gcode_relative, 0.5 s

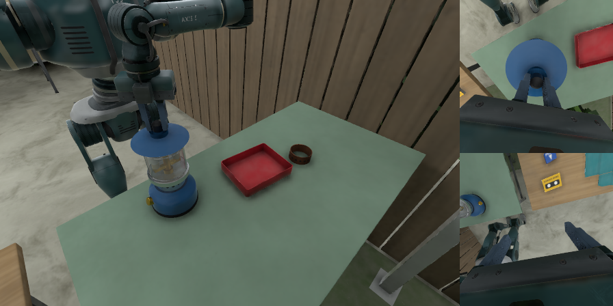R 323 -446 453, 0 0 -100, 0 -100 0, 110. L 408 -17 279, 0 0 -100, 60 80 0, 25. Base. Camera 858 -179 570, -58 50 -65, 65 76 0

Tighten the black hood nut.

T2 G91 G1 X0.6 Y0.1 Z-0.1 A0.4 B-0.1 C-0.1 S36.4
